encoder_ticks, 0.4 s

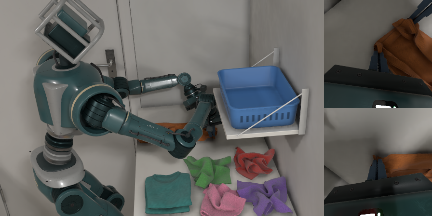R joints 54 25 -58 77 -123 76 -28, 576 -114 792, 23 23 -94, -92 38 -13, 3. L joints 54 1 -32 44 53 -70 -67, 637 20 786, 20 -53 -83, -98 -15 -15, 4. Torso joints 357. Base. Camera -361 -1506 1845, 40 78 -48, 87 -49 -8
2667,2335,1385,2921,647,2914,1728,3,2661,2065,1681,2548,2651,1250,1282,4,357,0,0,2048

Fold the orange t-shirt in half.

2667,2341,1386,2940,643,2920,1739,4,2655,2074,1682,2574,2649,1242,1289,5,357,0,0,2048
